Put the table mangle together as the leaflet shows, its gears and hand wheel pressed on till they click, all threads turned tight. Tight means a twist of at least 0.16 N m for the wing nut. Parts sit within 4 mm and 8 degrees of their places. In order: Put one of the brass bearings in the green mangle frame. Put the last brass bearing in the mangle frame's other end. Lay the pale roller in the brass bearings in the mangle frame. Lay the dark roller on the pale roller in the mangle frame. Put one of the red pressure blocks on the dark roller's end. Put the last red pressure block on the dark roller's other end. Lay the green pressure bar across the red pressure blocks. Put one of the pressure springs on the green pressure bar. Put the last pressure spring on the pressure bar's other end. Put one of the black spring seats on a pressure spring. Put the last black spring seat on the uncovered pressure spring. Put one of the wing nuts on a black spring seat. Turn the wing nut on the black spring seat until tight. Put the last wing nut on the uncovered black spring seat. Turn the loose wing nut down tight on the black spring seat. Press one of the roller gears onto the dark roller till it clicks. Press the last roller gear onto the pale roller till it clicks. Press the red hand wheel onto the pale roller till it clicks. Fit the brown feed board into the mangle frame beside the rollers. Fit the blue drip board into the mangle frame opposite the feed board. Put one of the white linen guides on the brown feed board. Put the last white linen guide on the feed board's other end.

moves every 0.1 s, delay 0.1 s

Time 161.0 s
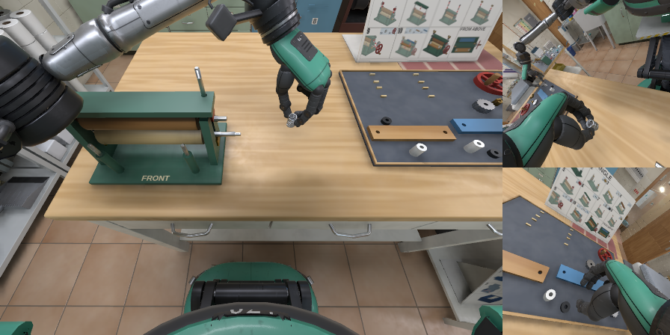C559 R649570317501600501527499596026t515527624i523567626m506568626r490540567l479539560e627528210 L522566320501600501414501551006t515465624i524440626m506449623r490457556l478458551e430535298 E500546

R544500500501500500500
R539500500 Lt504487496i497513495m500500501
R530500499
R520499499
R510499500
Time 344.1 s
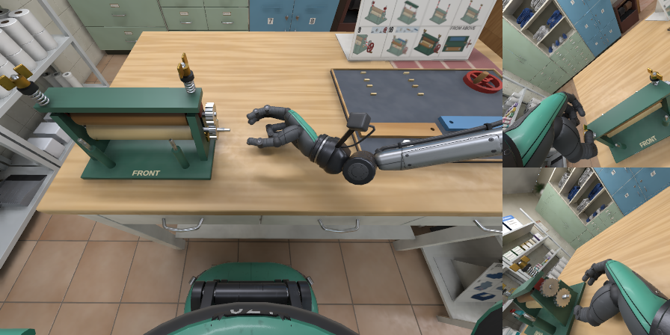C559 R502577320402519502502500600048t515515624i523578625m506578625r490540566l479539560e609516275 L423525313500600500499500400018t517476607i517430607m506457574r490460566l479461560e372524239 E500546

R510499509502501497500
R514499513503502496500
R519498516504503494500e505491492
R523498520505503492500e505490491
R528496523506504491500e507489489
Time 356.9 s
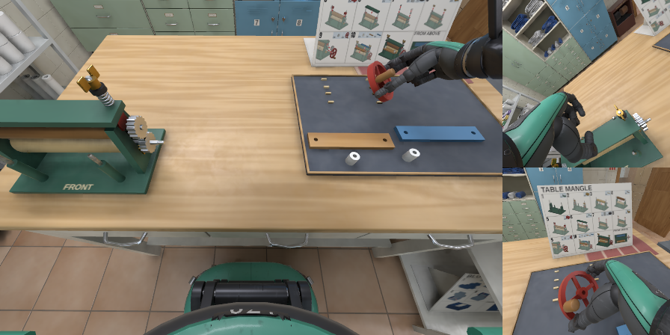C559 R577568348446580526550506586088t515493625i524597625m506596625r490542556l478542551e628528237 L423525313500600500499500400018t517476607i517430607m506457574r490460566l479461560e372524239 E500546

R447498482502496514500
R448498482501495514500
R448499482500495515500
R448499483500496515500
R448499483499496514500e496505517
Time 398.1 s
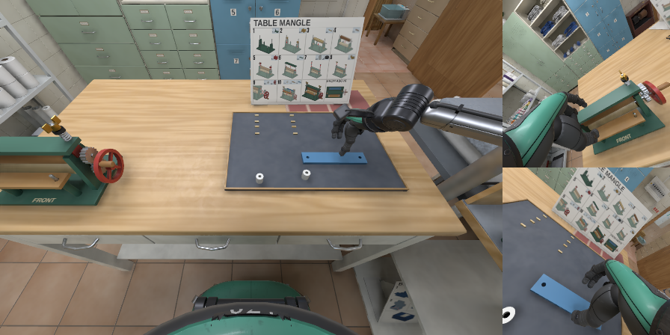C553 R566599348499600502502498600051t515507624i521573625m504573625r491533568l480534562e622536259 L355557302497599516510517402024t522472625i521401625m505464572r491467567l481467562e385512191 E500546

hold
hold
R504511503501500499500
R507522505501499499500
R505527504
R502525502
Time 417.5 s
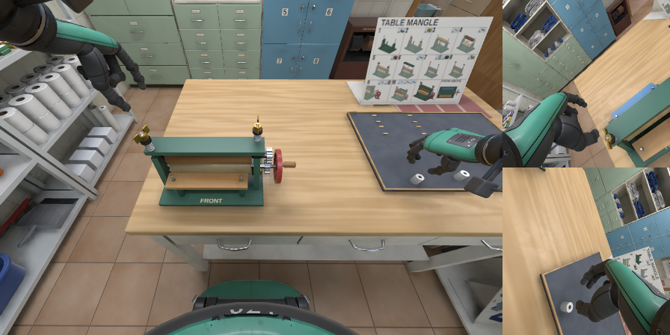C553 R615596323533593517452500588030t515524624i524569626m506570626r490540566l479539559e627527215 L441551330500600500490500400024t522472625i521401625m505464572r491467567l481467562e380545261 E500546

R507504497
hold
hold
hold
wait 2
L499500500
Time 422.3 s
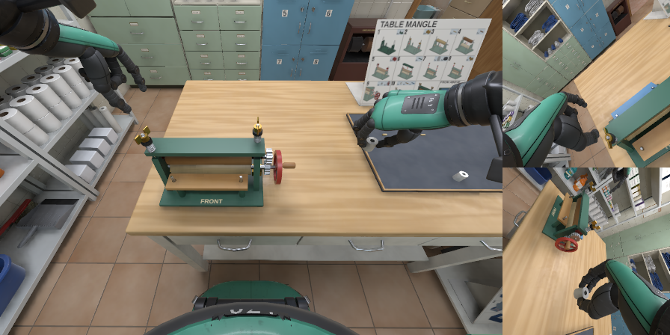C553 R562568320516593534409500541014t515530624i524559626m506559625r490543556l478542551e629528228 L441551331500600500490500400024t522472625i521401625m505464572r491467567l481467562e380545261 E500546

R448479493500484500500i498492497
R447482492500484501500
R446485491500484501500e487499547
R446488490499484500500
R446492489500484500500t502514496i499491497
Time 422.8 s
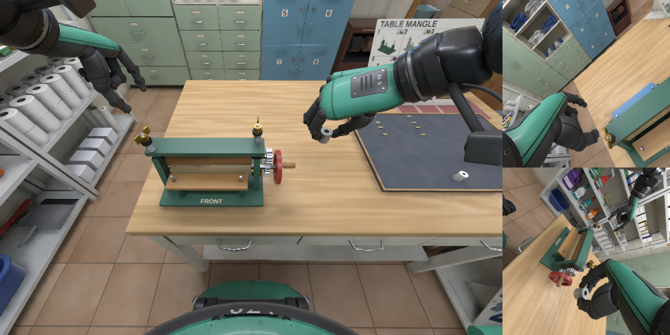C553 R536559317506593537401500517014t515530624i524559625m506559625r490543556l478542551e625529251 L441551331500600500490500400024t522472625i521401625m505464572r491467567l481467562e380545261 E500546

R445495489500483501500
R445498489500483501500t502515496i498491497e471499546
R449499490500485501500t503517495m500494497e470497541
R454500491500487500500t503518494i497489496m500493497
R464499493500489500500i498489496
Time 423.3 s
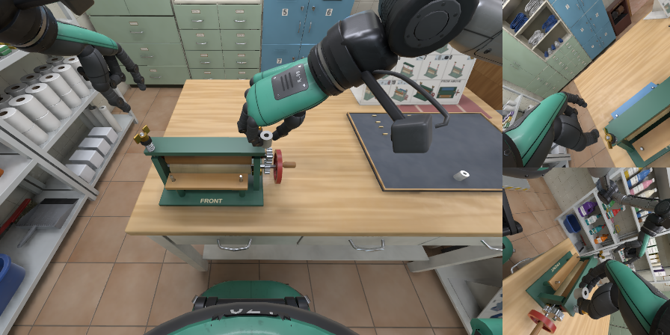C553 R505557311495593536401500485014t515530624i524559626m506559625r490543556l478542551e611528276 L441551330500600500490500400024t522472625i521401625m505464572r491467567l481467562e380544261 E500546

R475500495500492501500
R488500497500496501500
hold
Rt502512497i498491497m500496498
hold
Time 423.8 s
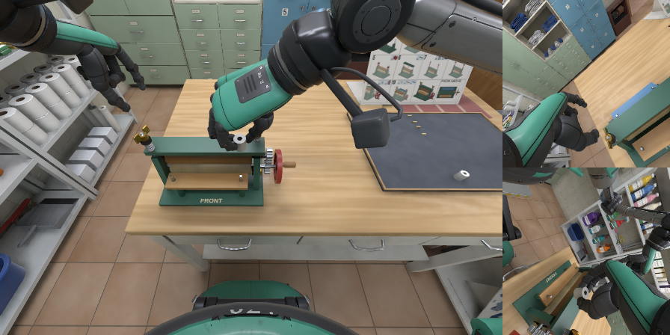C553 R496557309491593535403500475014t515530624i524559626m507559625r490543556l478542551e603528285 L441550330500600500490500400024t522472625i521401625m505464572r491467567l481467562e380544261 E500546

R500502500
R499511500499500500500
R499521500498500500500
R498530499498500501500
R498536500497500500500
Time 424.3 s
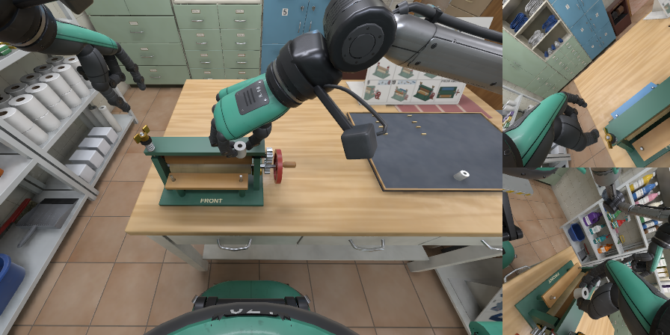C553 R495563309491594534403500475015t515530624i524559626m507559625r490543556l478542551e603530285 L441550330500600500490500400024t522472625i521401625m505464572r491467567l481467562e380545261 E500546

R498538500497500500500t501514496e500514499
R498538501497500500500e499513499
R498534505497500500500t502515496i498490497m499495499
R498529510t502516495i498490496m499494498
R499519514
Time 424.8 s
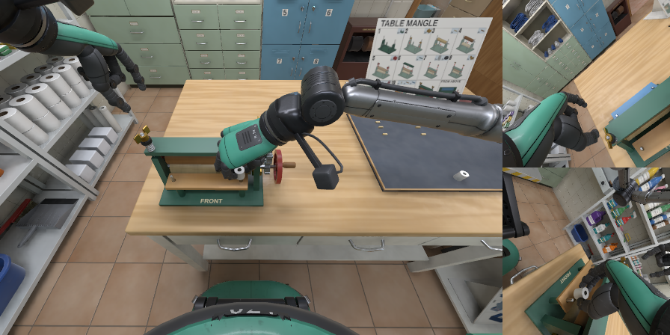C553 R494582310491595528403498475014t515530624i524559626m506559625r490543556l478542551e602538284 L441551331500600500490500400024t522472625i521401625m505464572r491467567l481467562e380545261 E500546

R500510514
R500504509
hold
hold
hold
R501500499501500501500
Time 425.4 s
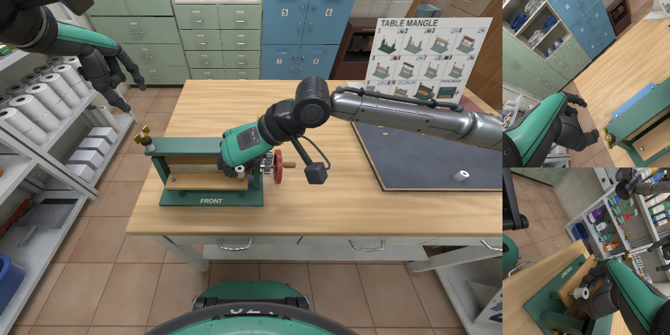C553 R494587315491595528403498475014t515530624i523559625m506559625r490543556l478542551e601541285 L441551330500600500490500400024t522472625i521401625m505464572r491467567l481467562e380545261 E500546

R501501498502499502500
R501503498
R500505498501500501500
R500506499
R500505500
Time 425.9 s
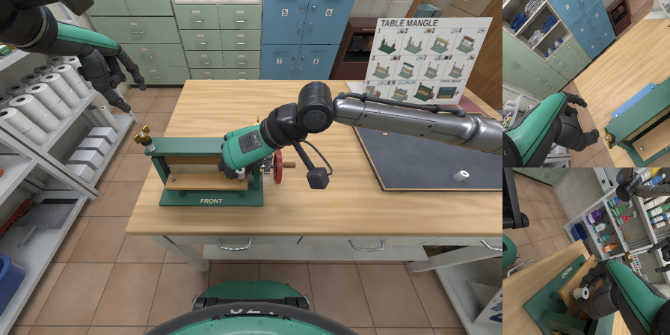C553 R494588314489595530403497475014t515530624i523559625m506559625r490543556l478542551e602542284 L441551331500600500490500400024t522472625i521401625m505464572r491467567l481467562e380545261 E500546

R500503500
hold
hold
hold
R500506500
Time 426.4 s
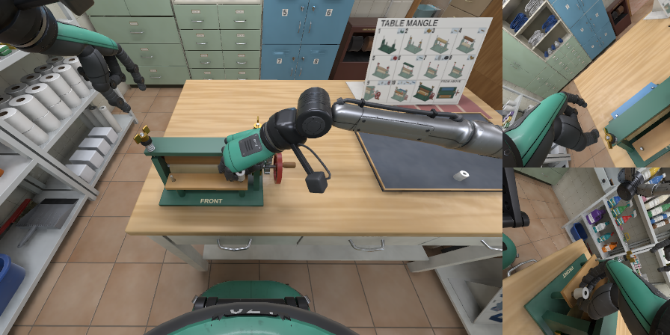C553 R494589314489595530403497475014t515530624i523559625m506559625r490543556l478542551e602543284 L441551330500600500490500400024t522472625i521401625m505464572r491467567l481467562e380545261 E500546

R500511500
R500509500
hold
hold
hold
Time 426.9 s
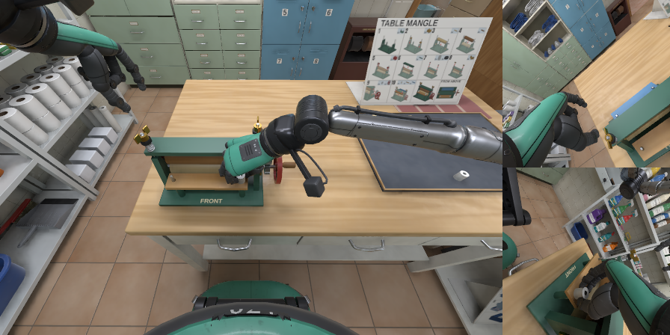C553 R494593314489595530403497475014t515530624i523559625m506559625r490543556l478542551e602544283 L441551330500600500490500400024t522472625i521401625m505464572r491467567l481467562e380545261 E500546

Rt501508498i499495498m500497499
Rt501500500i500499500m500499500
Rt500499500i500501500m500501500
Rt500499500i500502500m500502500
Rt500499500i500502500m500503500
Rt500498500i500503500m500503500
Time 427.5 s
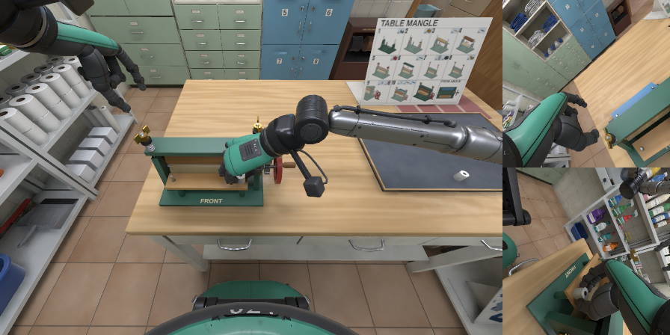C553 R494593314489595530403497475018t515528625i524561626m506560626r490543556l478542551e602544283 L441551330500600500490500400024t522472625i521401625m505464572r491467567l481467562e380545261 E500546

Rt500496500i500505500m500506500r500499504l501498502
Rt500497500l501498503
Rt500500499r500498507l501498506
Rt500501500
R500493499r500501503l500499503
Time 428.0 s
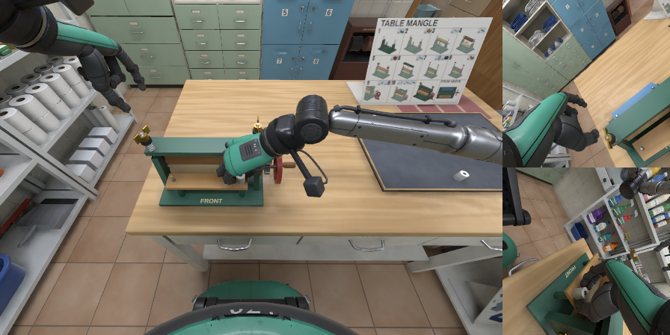C553 R494593314489595530403497475027t515525624i524567625m506567626r490541560l479540554e602544283 L441551330500600500490500400024t522472625i521401625m505464572r491467567l481467562e380545261 E500546

R500482497r500500502l500500502
R501473491r500500502l500500502
R501470483e505484499
R501464482
R500456490r500499501
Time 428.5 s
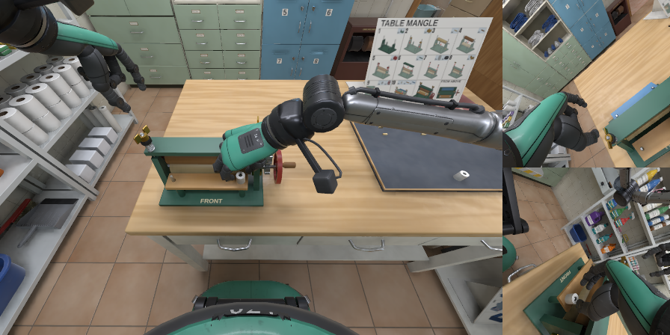C553 R494581309489595531403497475026t515526625i524567626m506567626r490541565l478539559e603540283 L441551330500600500490500400024t522472625i521401625m505464572r491467567l481467562e380545261 E500546

R500453497
R500456500
R500464500
R500473500e496486503
R500483500
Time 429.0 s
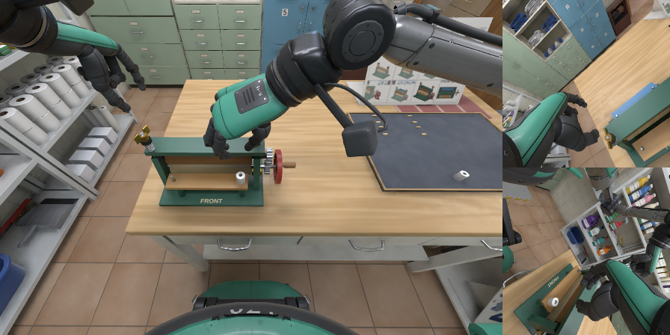C553 R494559308489595531403497475026t515526625i524567626m506567626r490540566l478539559e603531285 L441551330500600500490500400024t522472625i521401625m505464572r491467567l481467562e380545261 E500546

R500492500
hold
hold
hold
R514501503500504500500t500498500i500502500m500502500
R529502506500509500500
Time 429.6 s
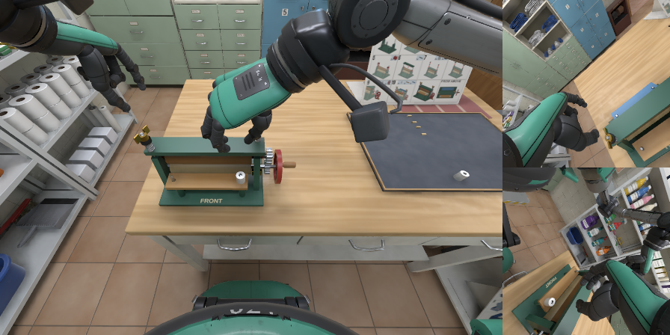C553 R494556308489595530403497475026t515526625i524567626m506567626r490540566l478539559e602528285 L441551330500600500490500400024t522472625i521401625m505464572r491467567l481467562e380545261 E500546

R543502509500514500500i500502500
R550503511500517500500
R554504512501518499500
R554505512501519499500
R553506512500519499500
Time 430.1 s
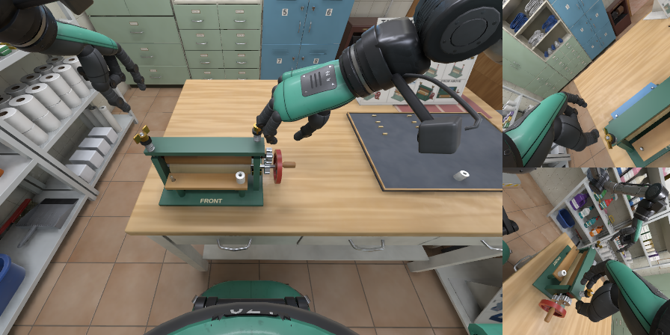C553 R519558313498594533400497503030t515524625i524569626m506569626r490540566l478539559e617530268 L441551330500600500490500400024t522472625i521401625m505464572r491467567l481467562e380545261 E500546

R554508512500518499500
R554510511500518499500
R554512510500518499500
R553513509500518499500
R553515509501518499500
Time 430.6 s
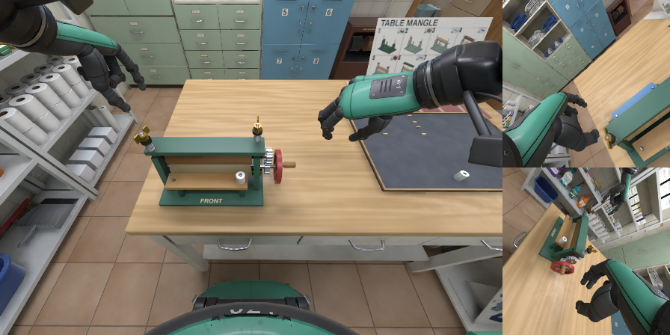C553 R549563319510594532407498536030t515524625i524569626m506569626r490540566l478539559e627529243 L441551330500600500490500400024t522472625i521401625m505464572r491467567l481467562e380545261 E500546

R552516508501518499500
R553517507500518499500e502498467
R553517506500518499500
R553517506500518499500
R553518505500518499500
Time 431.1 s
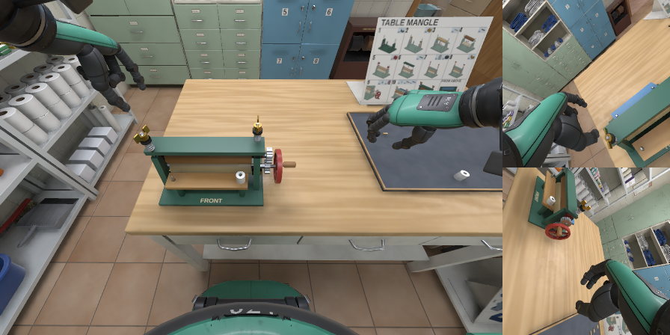C553 R577572322521594527423498564030t515524625i524569626m506569626r490540566l478539559e628527224 L441550330500600500490500400024t522472625i521401625m505464572r491467567l481467562e380544261 E500546

R553518506501518499500
R553518506500518499500
R552517506500518499500e499501492
R553517506500518498500
R553516506500518498500
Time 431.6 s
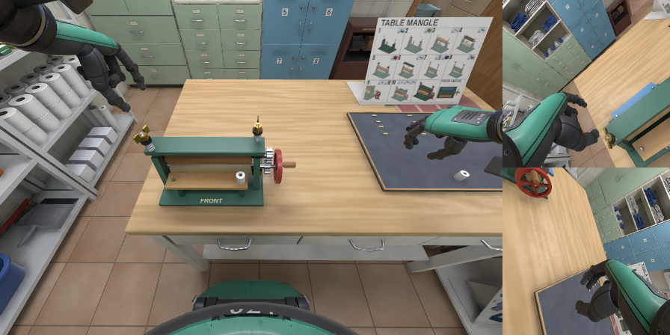C553 R603581324529594520445499584030t515524625i524569626m506569626r490540566l478539559e627526216 L441550330500600500490500400024t522472625i521401625m505464572r491467567l481467562e380545261 E500546

R553518505500518499500
R553517506500518499500
R553518506500518499500
R552517507500518499500
R549516506500517499500
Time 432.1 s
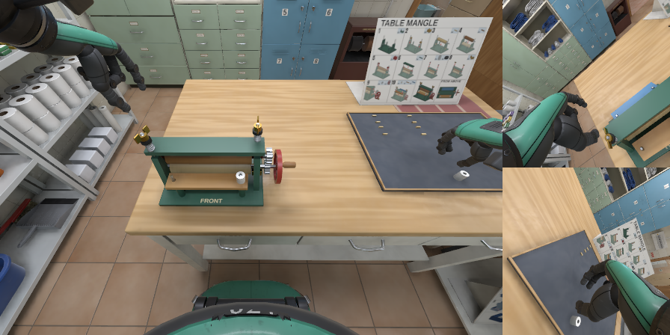C553 R631590327535593509475500597030t515524625i524569626m506569626r490540566l478539559e628526218 L441551330500600500490500400024t522472625i521401625m505464572r491467567l481467562e380545261 E500546

R544514505500515499500
R534511504500511498500
R524507503500508498500
R512503502
R504501501501502500500
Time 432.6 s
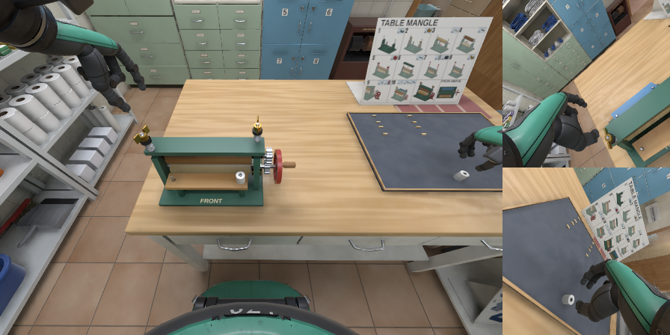C553 R653597328538593499500501600030t515524625i524569626m506569626r490540566l478539559e628528224 L441551330500600500490500400024t522472625i521401625m505464572r491467567l481467562e380545261 E500546

hold
R499500500500500500500
hold
hold
R509508499
R516518498
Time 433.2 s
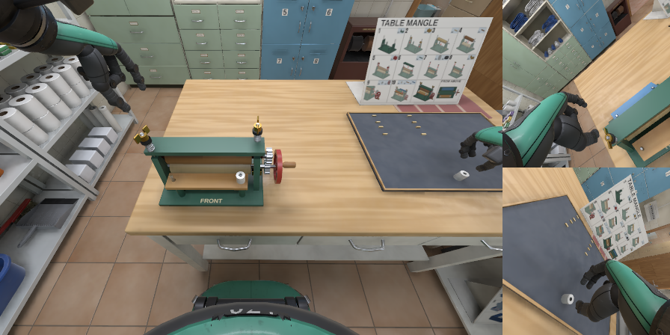C553 R653598328538593499501501600030t515524625i524569626m506569626r490540566l478539559e628528224 L441551330500600500490500400024t522472625i521401625m505464572r491467567l481467562e380545261 E500546

R514525498500499500500
R507525499
R502523499
R500519500
R500511500
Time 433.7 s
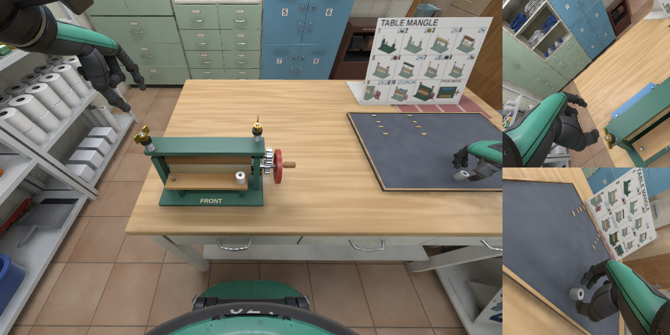C553 R658610328538593499500501600030t515524625i524569626m506569626r490540566l478539559e628530228 L441551330500600500490500400024t522472625i521401625m505464572r491467567l481467562e380545261 E500546

hold
R500500500
hold
Rt500504500i500497500m500496500
Rt500506500i500494500m500494500
Rt500506500
Rt500505500i500494500m500494500
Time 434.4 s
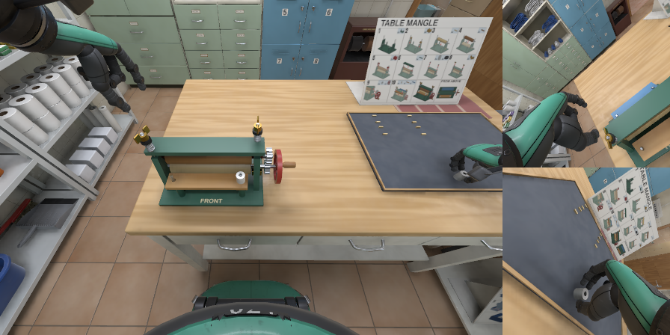C553 R658612328538593500500501600024t515527625i524567626m506566626r490540566l478539559e629530229 L441551330500600500490500400024t522472625i521401625m505464572r491467567l481467562e380545261 E500546

Rt500505500i500494500m500494500
Rt500502500i500494500m500494500
Rt500504499i500498499m500498499
Rt501511496i499496498m500496497r500500498l500500499
Rt502519494i499494497m500494496r500500497l501500497
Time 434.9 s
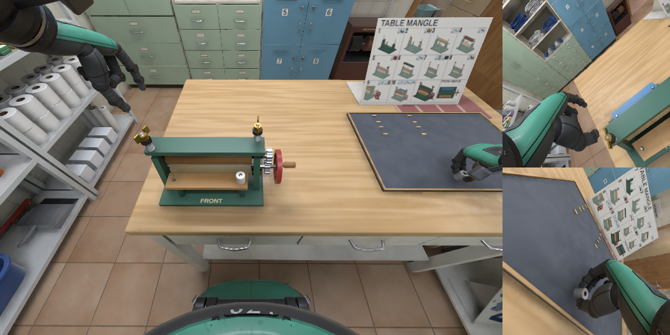C553 R658612328538593500500501600016t515529625i524560626m506560626r490540566l478539559e629530229 L441551330500600500490500400024t522472625i521401625m505464572r491467567l481467562e380545261 E500546

Rt502519494i498492497m500492496
R500498500m499491496r500500497 L498499499
R500488499r500500497l501501498 L489499495500498500500
R499475499l501501498 L478500491500496500500
R497463499r500500497l500500498e501496487 L466500485500495500500
